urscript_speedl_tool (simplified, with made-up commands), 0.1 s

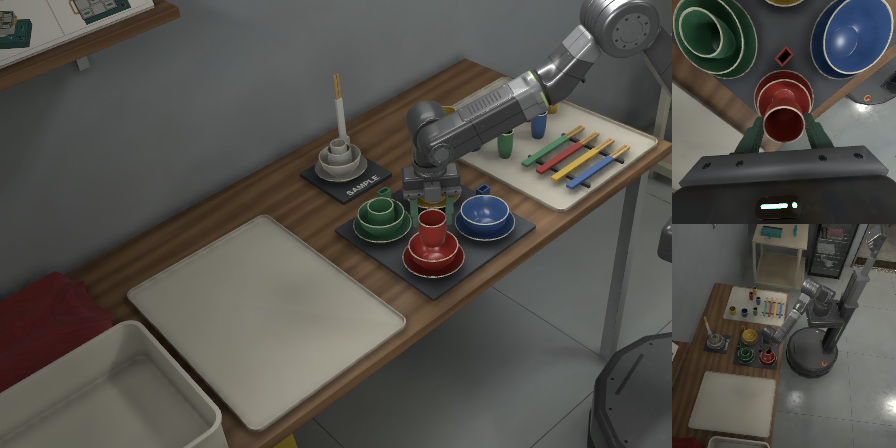R 88 1019 1235, 0 100 0, 100 0 0, 56. Base. Camera 1155, -7 63 77, 99 11 0

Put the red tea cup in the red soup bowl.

speedl(in_tool([-0.008, -0.003, 0.080, 0.00, 0.00, 0.00]), a=5)
rq_move(148)
set_base([0.000, 0.000, 0.00])
